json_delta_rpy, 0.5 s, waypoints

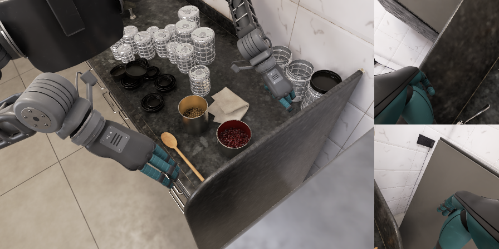R 635 -38 420, 1 13 -99, 86 50 7, 96, tips 15 -12 123, 21 106 124, 4 106 125, -13 107 122. L 567 447 164, 17 31 -93, -97 20 -11, 40, tips 15 -7 121, 15 -81 115, 6 -44 74, -10 -40 66. Base. Camera 924 -73 915, -53 24 -82, 56 82 -11

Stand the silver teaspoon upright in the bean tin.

{"left": {"position": {"x": 5.9, "y": 2.6, "z": -82.1}, "rotation": {"roll": 0.1, "pitch": -0.1, "yaw": 0.0}, "grip": 0.15, "thumb": {"thumb_x": 2.2, "thumb_y": -20.5, "thumb_z": -14.5}, "index": {"index_x": 1.8, "index_y": 14.2, "index_z": -7.1}, "middle": {"middle_x": 0.0, "middle_y": 0.0, "middle_z": -0.1}, "ring": {"ring_x": 0.0, "ring_y": 0.0, "ring_z": -0.1}}, "base": {"forward": -0.1, "left": 0.0, "turn_left": 0.0}}
